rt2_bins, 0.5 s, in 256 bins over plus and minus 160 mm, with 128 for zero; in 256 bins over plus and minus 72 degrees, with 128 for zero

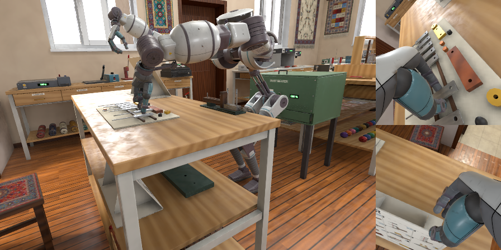R 854 -383 1148, -52 19 -83, 86 11 -50, 30, tips 21 33 153, 30 83 154, 6 83 154. L 929 400 856, 16 2 -99, -11 99 0, 7, tips 21 -38 153, 24 -77 155, 9 -54 80. Camera 1109 1271 1034, -39 -88 -29, -91 42 -4

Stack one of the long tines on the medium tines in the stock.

0 128 128 128 128 128 128 192 128 128 128 128 128 128 128 128 128 75 150 170 129 128 158 255 128 130 129 127 125 129 128 126 128
